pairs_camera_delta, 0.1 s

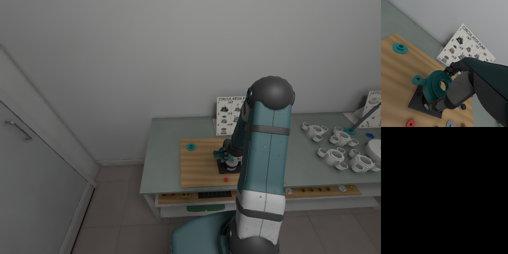R 202 151 923, 0 68 73, 16 -72 68, 77, tips 15 2 124, 24 94 125, 6 94 125. Camera 1739, 0 -68 -73

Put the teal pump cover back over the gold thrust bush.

position x=+45 y=-12 z=+12 rotation rx=+0.0 ry=+3.4 rz=+2.9 grip=-15 thumb thumb_x=+1 thumb_y=+22 thumb_z=+0 index index_x=-1 index_y=-12 index_z=+1 middle middle_x=+0 middle_y=-10 middle_z=+0
